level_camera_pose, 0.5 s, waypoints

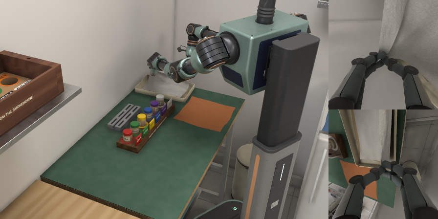R 150 1006 1967, -13 93 -34, 35 36 86, 0, tips 0 -4 142, 12 6 145, -12 4 145. L -39 1016 2027, -4 59 81, -13 80 -59, 0, tips 0 6 143, 12 -2 145, -12 -5 145. Base. Camera 1106, 1 54 84, 100 -2 0
R538752742487593466535536586000t500500500i500500500m500500500 L490754757496559581487580441000t500500500i500500500m500500500 B500500500

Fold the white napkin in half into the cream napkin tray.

R535751734486593465535538586000t500516491i500485493m500488494 L488755752503566575482575436000t500487492i500511494m500514493
